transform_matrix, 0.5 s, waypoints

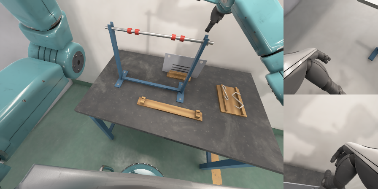R 706 -244 1081, 28 -2 -96, 79 -56 25, 16, tips 16 24 107, 17 66 107, 6 44 74. L 520 91 1438, 63 -78 2, -75 -62 -22, 96, tips 15 12 123, 21 -106 124, 4 -106 125. Base. Camera 159 7 1306, 58 5 -81, 9 -100 0
right matrix: 0.541 0.792 0.282 0.706 0.830 -0.558 -0.024 -0.244 0.138 0.247 -0.959 1.081; gripper: 0.016; thumb: 0.016 0.024 0.107; index: 0.017 0.066 0.107; middle: 0.006 0.044 0.074
left matrix: -0.185 -0.754 0.630 0.520 -0.121 -0.619 -0.776 0.091 0.975 -0.219 0.023 1.438; gripper: 0.096; thumb: 0.015 0.012 0.123; index: 0.021 -0.106 0.124; middle: 0.004 -0.106 0.125
base: 0.000 0.000 0.000

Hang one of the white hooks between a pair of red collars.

right matrix: 0.722 0.668 0.183 0.685 0.691 -0.712 -0.127 -0.359 0.045 0.218 -0.975 1.004; gripper: 0.008; thumb: 0.018 0.030 0.105; index: 0.018 0.060 0.106; middle: 0.006 0.043 0.072
